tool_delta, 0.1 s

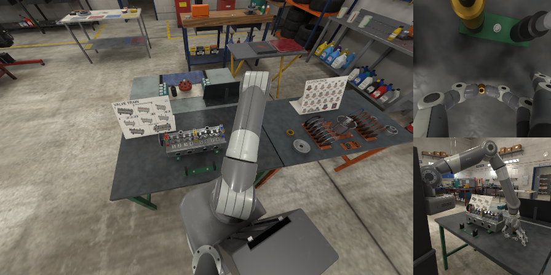R 286 936 596, 1 100 1, 95 -1 33, 9, tips 0 -18 158, 30 106 171, 0 14 160, -30 107 170. Base. Head -26 55. Camera 960, 0 82 58, 100 0 0

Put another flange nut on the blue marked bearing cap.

R511488457501500494491t500502499i500495503m500496498r500495503 B500500500 E501500
